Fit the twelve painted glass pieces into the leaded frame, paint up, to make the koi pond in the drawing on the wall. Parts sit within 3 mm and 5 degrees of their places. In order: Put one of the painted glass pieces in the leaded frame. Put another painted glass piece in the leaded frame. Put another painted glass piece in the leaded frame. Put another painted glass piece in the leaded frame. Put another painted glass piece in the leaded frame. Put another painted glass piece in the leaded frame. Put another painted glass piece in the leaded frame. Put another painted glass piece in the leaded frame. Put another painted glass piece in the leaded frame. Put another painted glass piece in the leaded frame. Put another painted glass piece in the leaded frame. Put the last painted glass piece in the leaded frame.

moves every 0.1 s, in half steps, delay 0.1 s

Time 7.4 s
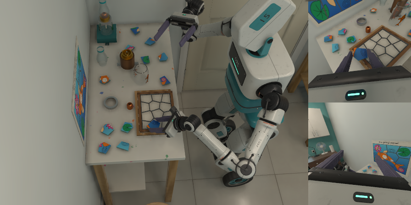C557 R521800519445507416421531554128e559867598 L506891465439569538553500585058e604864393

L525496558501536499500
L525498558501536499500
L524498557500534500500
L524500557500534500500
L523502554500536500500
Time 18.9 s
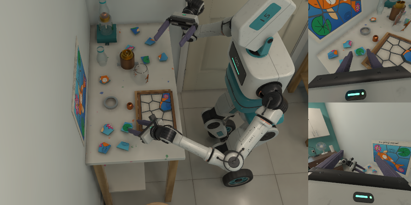C557 R521800519445507416421531554128e560867598 L479890459439562550563500578056e590858399

L452510437499464501500
L460512446499464501500
L469518457500466500500
L477526468500470500500
L487530482499482501500
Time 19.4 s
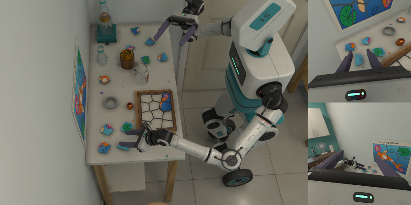C557 R521800519445507416421531554128e560867598 L467893444426562528535499594056e588859401

L495528493
L500518500
L501506501500500500500
hold
hold
L499514501
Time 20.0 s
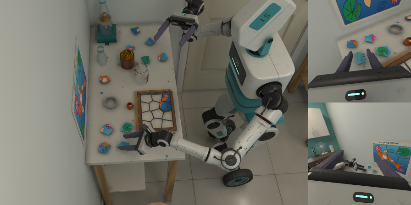C557 R521800519445507416421531554128e560867598 L466898443425561524530500595056e588861403

L499528501
L501532501
L500524500
L500516500
hold
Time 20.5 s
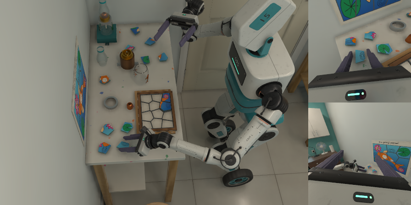C557 R521800519445507416421531554128e560867598 L466904443425561524530500595056e589863405

hold
L500500500500500500460
L500500500500500500460
L500500500500500500460
L500500500500500500460
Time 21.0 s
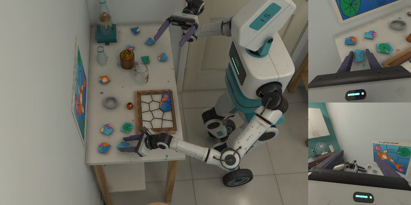C557 R521800519445507416421531554128e560867598 L466905443425561524530500595040e589864405

L500500500500500500490
L500500500500500500490
L500496500500500500490
L501480501500502500500
L503462508500508500500
L509456522500520500500
L517458538500532500500
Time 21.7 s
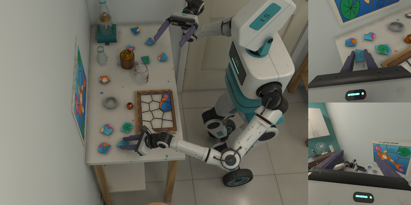C557 R521800519445507416421531554128e560867598 L467901444425561526533500595038e589862404

L525466550500538500500
L528472561500540500500
L533476571501538499500
L536480579501538499500
L539486585500538500500
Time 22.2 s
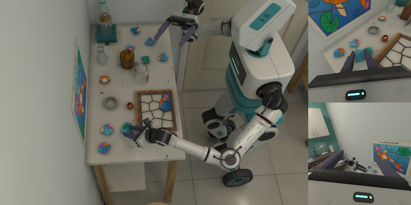C557 R521800519445507416421531554128e560867598 L473892458438562549562500579038e587858402

L542490587500538500500
L543494589500538500500
L542498587501540499500
L539502582501540499500
L537506575500538500500
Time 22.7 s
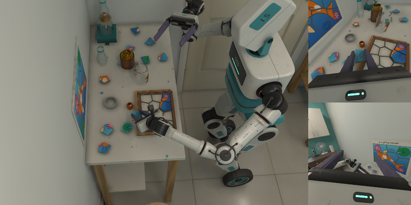C557 R521800519445507416421531554128e560867598 L485890482460562568586500551038e581858408

L534510567500538500500
L529514557500536500500
L522520547500536500500
L518528536500532500500
L512532519500520500500
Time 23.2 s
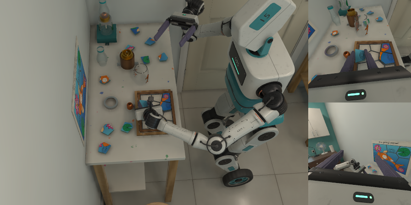C557 R521800519445507417421531554128e559867598 L493893499486562578598500518038e573857421

L503530506
L500520497
hold
L500500500
hold
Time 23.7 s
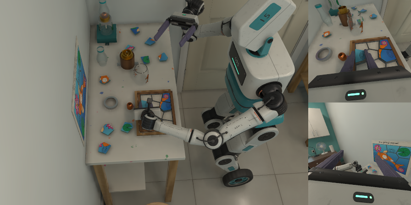C557 R521800519445507416421531554128e560867598 L495899501493561579600500509038e572857426

hold
hold
L500506500
L499512501
L499512501
L500510500
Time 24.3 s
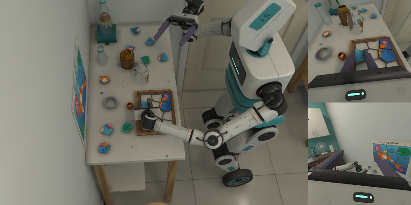C557 R521800519445507416421531554128e560867598 L495900501493562579600500509038e572858426

L500510500
L500508500
L500504500
hold
hold
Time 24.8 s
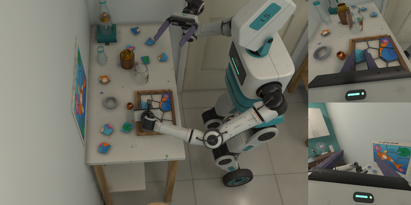C557 R521800519445507416421531554128e560867598 L495902501493561579600500509038e572858427

L500500500500500500510
L500500500500500500509
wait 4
L500492500
L500474500
L497456497500492500500
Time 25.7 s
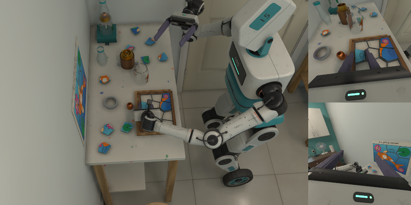C557 R521800519445507416421531554128e560867598 L495902501493561579600500509047e572858427

L493444490500480500500
L487450482500472500527
L481466477500468500500
L475484471500466500500
L472492466500464500500
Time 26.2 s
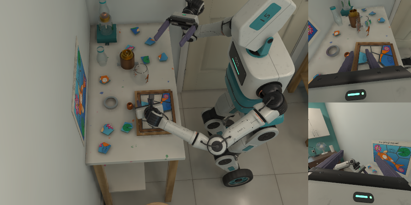C557 R521800519446507416421531554128e560867598 L492890498478562575596500528047e575857417

L470498462500464500500
L467500459500466500500e519510479
L464500456500466500500e515508484
L464500456501464501500
L464500456501464501500
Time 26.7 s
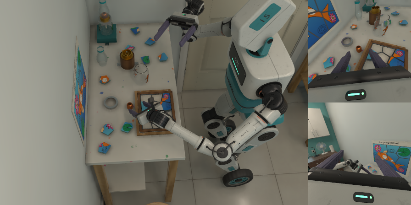C557 R521800519445507416421531554128e559867598 L483889487454562564581500558074e580858410

L466502455500464500500
L466502458500464500500
L469502460500464500500
L473506464500464500500
L477510468500464500500
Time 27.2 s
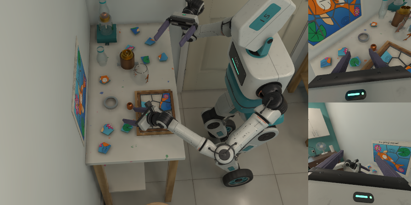C557 R521800519445507416421531554128e559867598 L474889476435562545557500582074e582859408

L481518474500466500500
L485526481500470500500
L490532488500478500500
L495534493
L500524497
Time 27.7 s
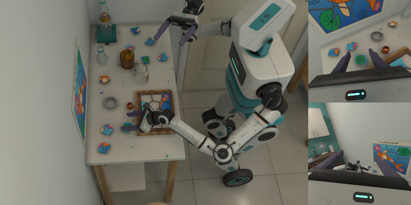C557 R521800519445507416421531554128e559867598 L469895470425562525532500595074e582863412

L501512499
L500504500500498500500
L500500500
hold
hold
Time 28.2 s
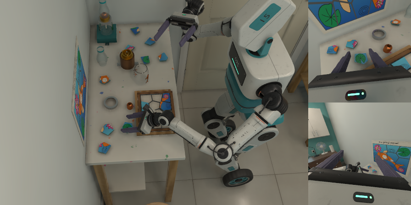C557 R521800519445507416421531554128e559867598 L469898469425562524530499595074e583865413

L500514500
L500530503500502500500
L500532503
L501524501
L501516501
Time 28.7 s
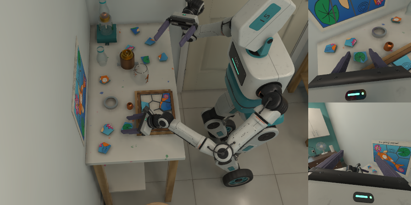C557 R521800519445507416421531554128e559867598 L469903469425562525531499595074e584866414

hold
L500500500
L500500500500500500460
L500500500500500500460
L500500500500500500460
hold
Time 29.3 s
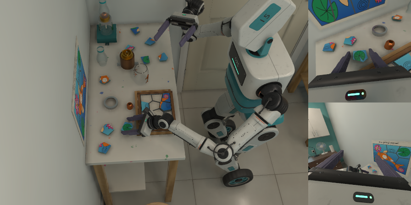C557 R521800519445507416421531554128e559867598 L469905470425562525531500595070e584867414

L500500500500500500460
L500500500500500500490
L500496500500500500490
L500482500500500500490
L500462503499502501500
L505444510500512500500
